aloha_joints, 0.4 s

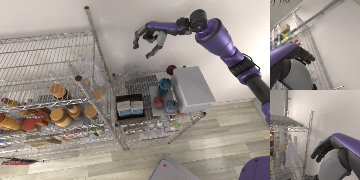R joints 64 55 -31 97 -106 64 -145, 888 -420 351, 27 51 -82, 95 1 32, 70, tips 26 34 218, 42 130 219, 11 130 219, -17 70 116, -37 68 104. L joints 55 46 -1 117 70 -72 108, 756 365 614, 37 -93 1, -91 -37 20, 168, tips 26 19 216, 37 -182 218, 7 -183 219, -22 -184 213, -49 -181 180. Torso joints 788. Camera 522 122 936, 33 -40 -85, -79 -61 -2
[0.959, 0.807, -0.016, 2.035, 1.230, -1.252, 1.881, 1.00, 0.026, 0.019, 0.216, 0.037, -0.182, 0.218, 0.007, -0.183, 0.219, -0.022, -0.184, 0.213, -0.049, -0.181, 0.180, 1.117, 0.958, -0.548, 1.697, -1.842, 1.119, -2.533, 0.42, 0.026, 0.034, 0.218, 0.042, 0.130, 0.219, 0.011, 0.130, 0.219, -0.017, 0.070, 0.116, -0.037, 0.068, 0.104, 0.788]

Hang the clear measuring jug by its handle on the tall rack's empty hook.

[0.957, 0.807, -0.015, 2.036, 1.232, -1.251, 1.879, 1.00, 0.026, 0.019, 0.216, 0.037, -0.182, 0.218, 0.007, -0.183, 0.219, -0.022, -0.184, 0.213, -0.049, -0.181, 0.180, 1.085, 0.913, -0.639, 1.690, -1.997, 1.134, -2.551, 0.42, 0.027, 0.033, 0.218, 0.042, 0.130, 0.219, 0.011, 0.130, 0.219, -0.017, 0.070, 0.116, -0.037, 0.068, 0.104, 0.789]
